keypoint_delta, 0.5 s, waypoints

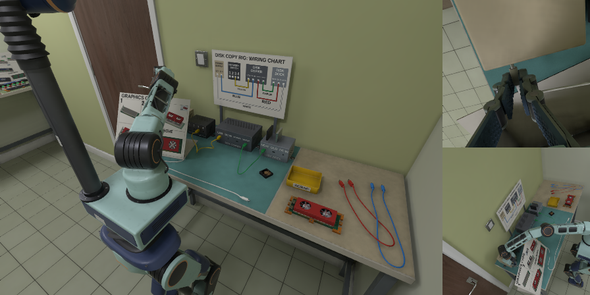R -352 605 1208, -5 100 -8, 86 0 -52, 10. Base. Camera 1527, -1 56 83, 100 2 0

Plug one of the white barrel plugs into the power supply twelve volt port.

R496511494515502507498502517 B500500500
